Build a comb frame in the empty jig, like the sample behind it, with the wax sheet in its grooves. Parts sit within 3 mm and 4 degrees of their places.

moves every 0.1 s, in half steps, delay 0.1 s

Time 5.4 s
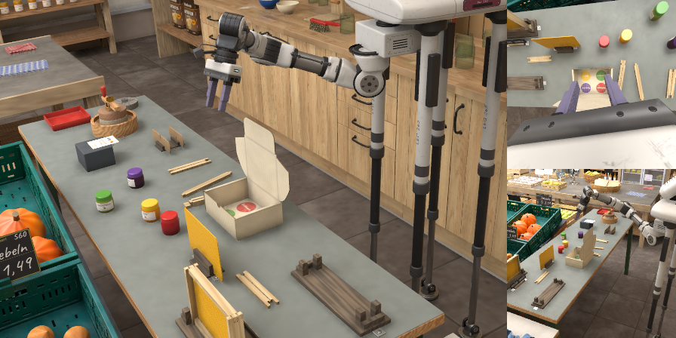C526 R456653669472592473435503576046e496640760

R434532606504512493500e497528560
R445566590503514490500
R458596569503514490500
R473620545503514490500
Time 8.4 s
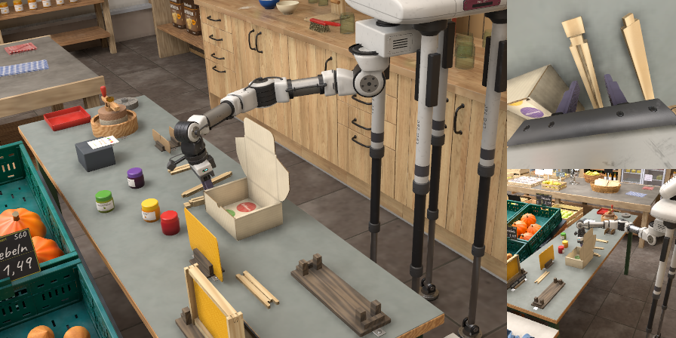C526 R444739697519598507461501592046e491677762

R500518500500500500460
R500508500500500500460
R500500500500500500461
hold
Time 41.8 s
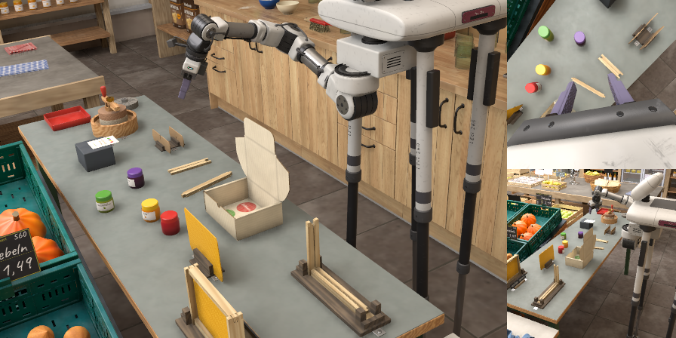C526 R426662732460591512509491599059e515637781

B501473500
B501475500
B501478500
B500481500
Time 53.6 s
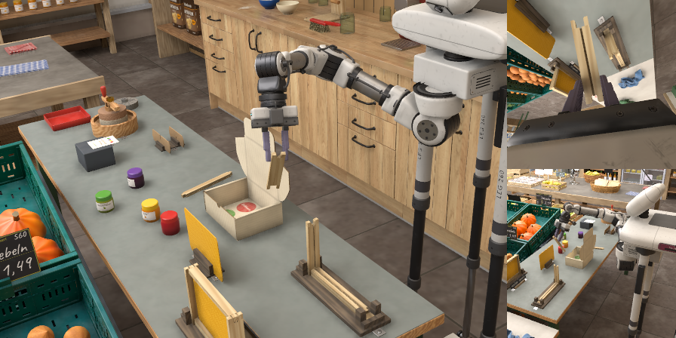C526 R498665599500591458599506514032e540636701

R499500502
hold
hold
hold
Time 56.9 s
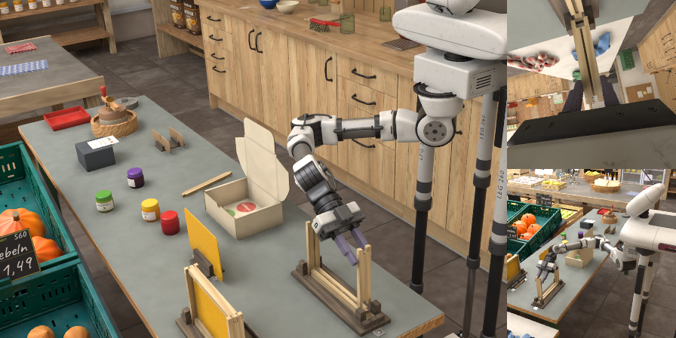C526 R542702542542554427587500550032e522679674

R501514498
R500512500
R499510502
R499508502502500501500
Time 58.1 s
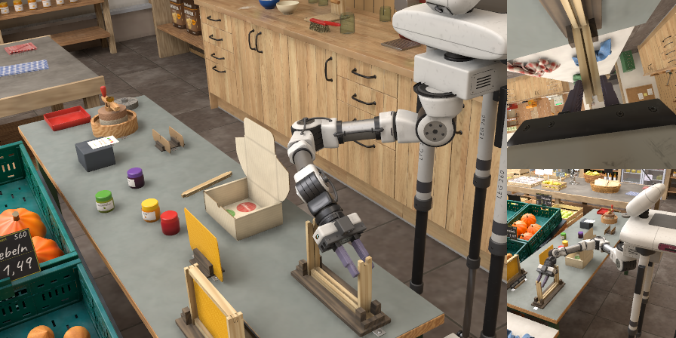C526 R542709541542555428587499550032e522681674

R500502500500500500524
hold
hold
hold
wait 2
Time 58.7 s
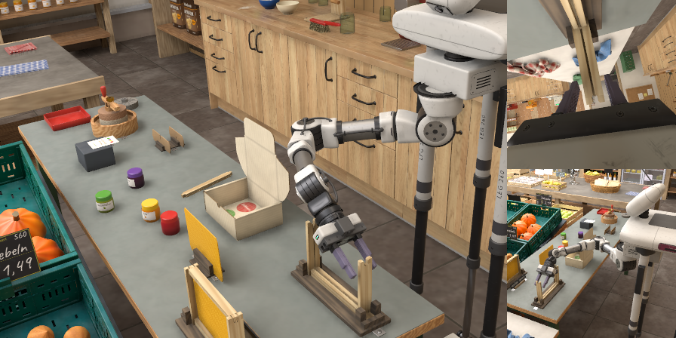C526 R542709541542555428587499550054e522681674

hold
hold
hold
hold
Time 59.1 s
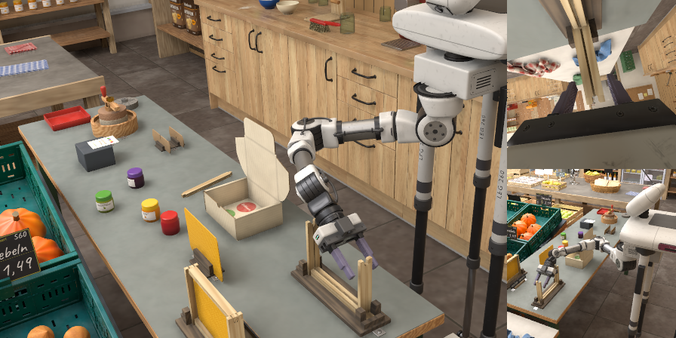C526 R542709541542555428587499550056e522681674

hold
hold
hold
R500464500502502505500e497476501
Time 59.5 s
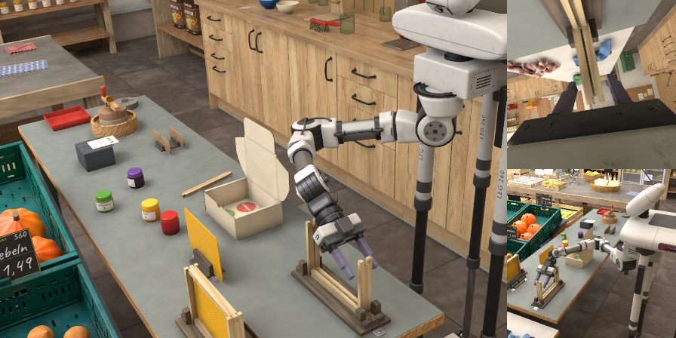C526 R542709541542555428587499550056e522681674

R495428502504504511500e496444500
R475402513508506521500
R451404529515510531500
R418424548522512540500
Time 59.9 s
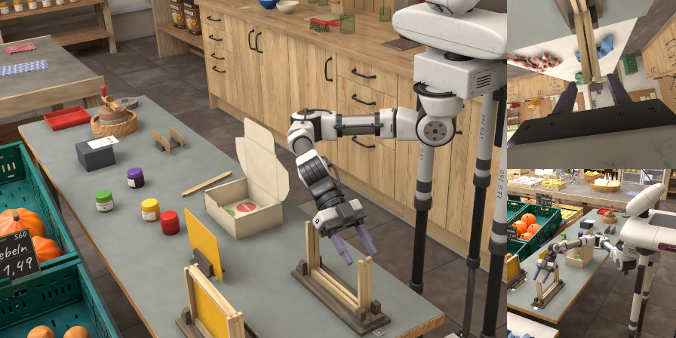C526 R542700541538559428587503548056e521671674

R397448562527514542476
R382474571534514543500
R381488575539512541500
R380496577539510536500
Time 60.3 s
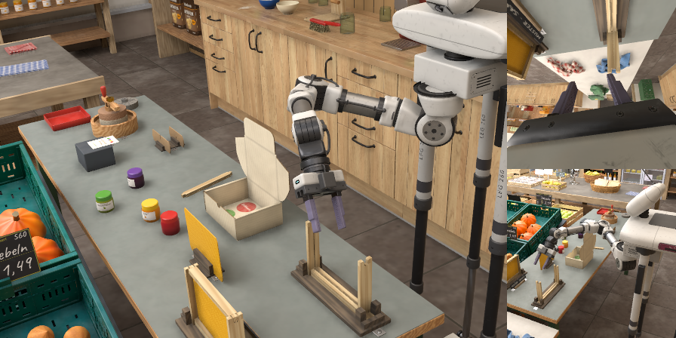C526 R522686553510579439588521542056e526648678

R380498577536508533500e516458498
R381500575528508532500e503500508
R379502574522508529500
R380504577529508523500e498500495
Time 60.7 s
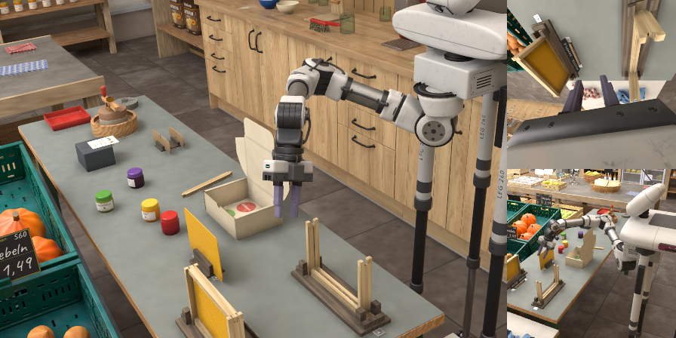C526 R498685568486591460584532544032e529639679

R383504580541508516500e492498468
R390504579551508507500e487496440
R389508581556508500500
R391510581556506496500
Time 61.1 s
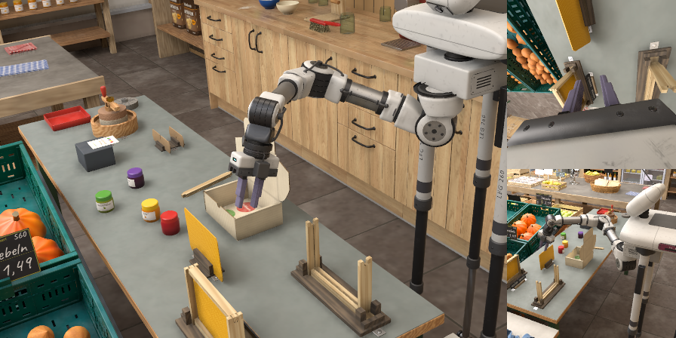C526 R477685582474594480582532546032e527639675

R392518580555506493500
R398536576551506492500
R408554567546506494500
R438566547535504495500
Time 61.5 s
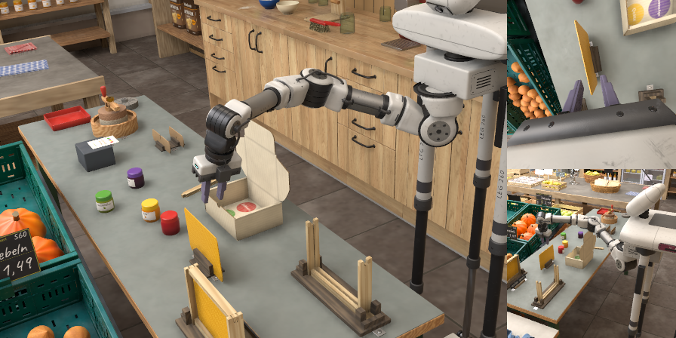C526 R453689600478595521586508551032e525640655

R467564527522502499500
R487544510
R495520502504500500500
hold
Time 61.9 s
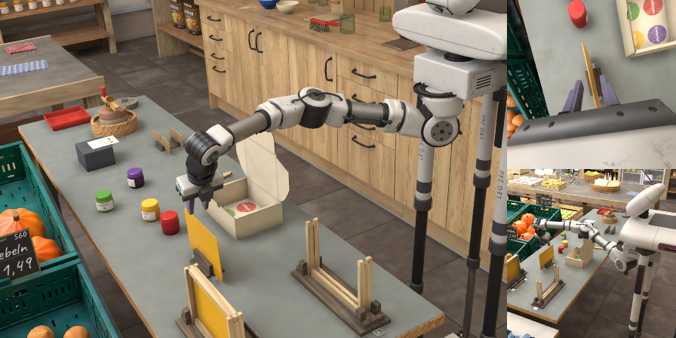C526 R444700607481591538587498549032e523649644

R501502498500500500500
hold
hold
hold
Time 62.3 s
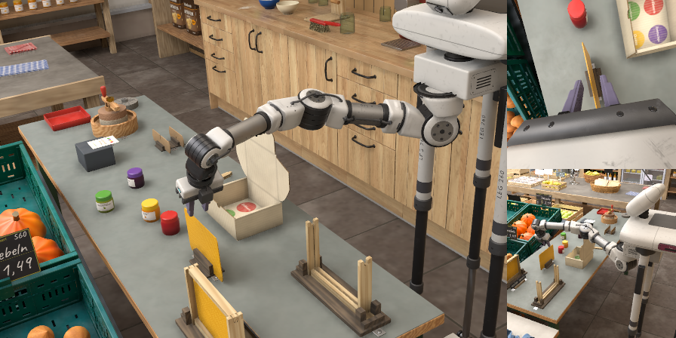C526 R444701607481590538587497549032e523649644

R497516497
R495532496498498499494
R497544497
R498544499
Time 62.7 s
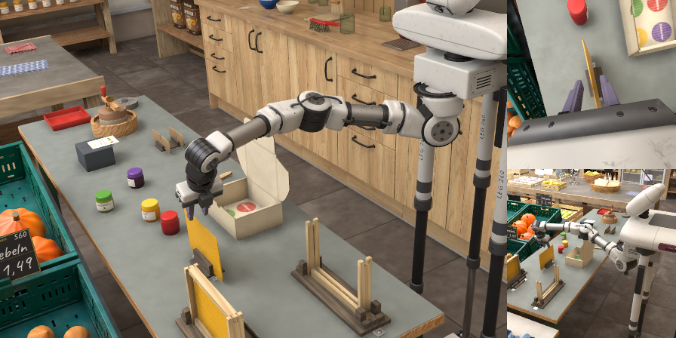C526 R443704606481591538587497550031e523651643

R500538500500500500494
R500526500
R500514500500500500494
hold
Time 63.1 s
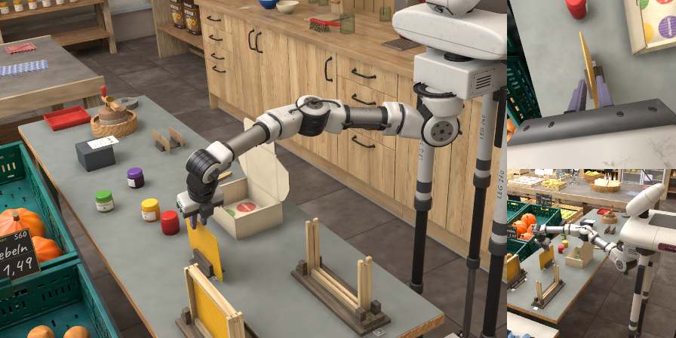C526 R443711606481591538587497550014e522654644

hold
R500500500500500500496
hold
R500498500500500500497
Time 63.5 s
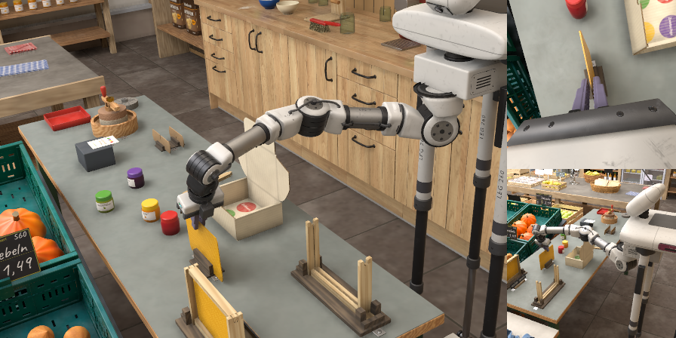C526 R443711606481591538586497550009e522654644

hold
R501500498500500500497
hold
hold
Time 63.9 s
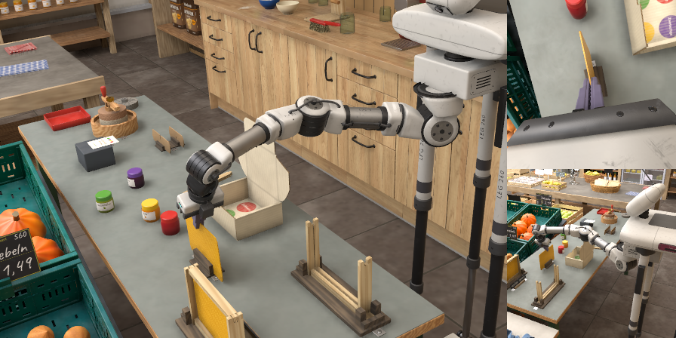C526 R443711606481591538587497550001e522654644

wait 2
R498464499
R498424499498498499500
R497390497496484500500
R500384496492468499504
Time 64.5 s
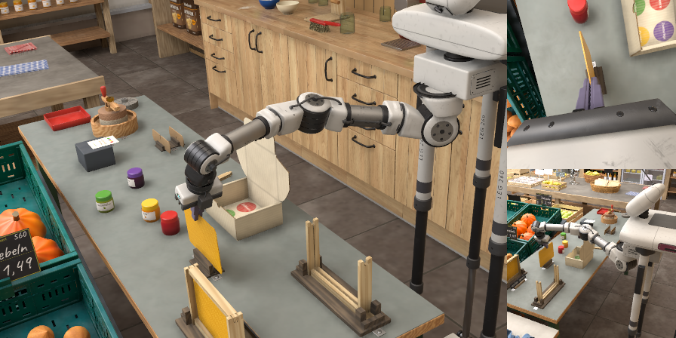C526 R443705606481591537586497550001e523651643

R501392494491452496500
R504404491489442495490
R510418487490438498500
R518426484491436501500
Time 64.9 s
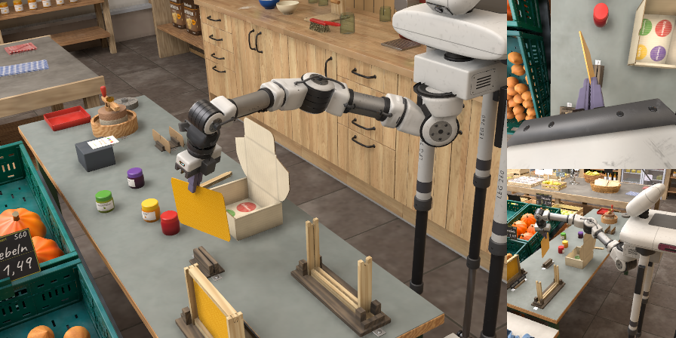C526 R443681604473594522563500577001e525640650

R526436481493436501504e511474559
R532444477495436502490e506494557
R537450475497436503500e502506555
R542458473498436504500e506504553
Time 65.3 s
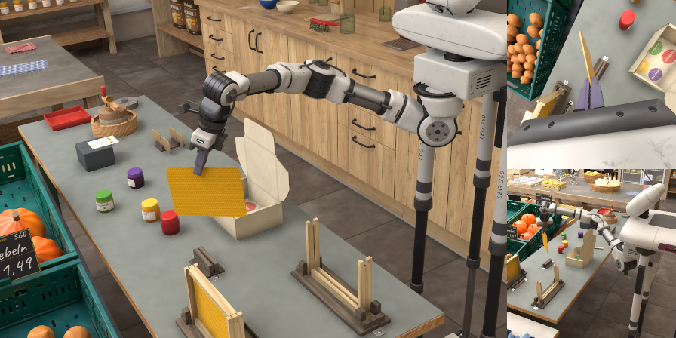C526 R449668600465594505524504597001e527635662

R547466472499436506500
R552474470502436505500
R553478468504436506500
R555484469505436504500
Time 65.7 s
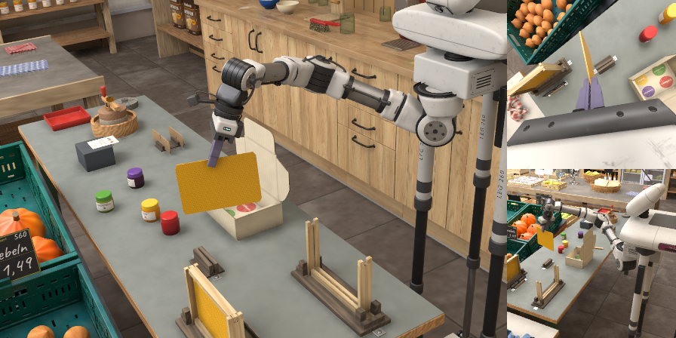C526 R459662594463592489479503598001e529635671

R557490470505436504500
R558494471505436504500
R559496469507436503500
R559498469508436501500
